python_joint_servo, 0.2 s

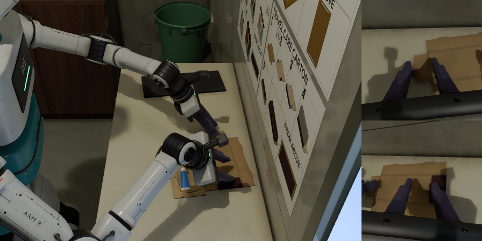R joints 40 24 -40 93 -145 67 50, 628 -94 32, 60 33 -73, -2 -90 -43, 44. L joints 58 21 -63 85 -147 75 54, 636 80 26, 57 -8 -82, -5 -100 6, 45. Torso joints 363. Base. Camera 356 -806 853, 14 75 -65, 98 -18 1
right.servo_j([0.690, 0.413, -0.690, 1.629, -2.531, 1.174, 0.873])
right.gripper.move(0.044)
left.servo_j([1.004, 0.362, -1.105, 1.492, -2.571, 1.317, 0.947])
left.gripper.move(0.045)
torso.move(0.363)
base.move(0.000, 0.000, 0.000)

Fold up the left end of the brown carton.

right.servo_j([0.685, 0.409, -0.694, 1.608, -2.522, 1.164, 0.865])
right.gripper.move(0.045)
left.servo_j([0.993, 0.357, -1.104, 1.465, -2.571, 1.295, 0.947])
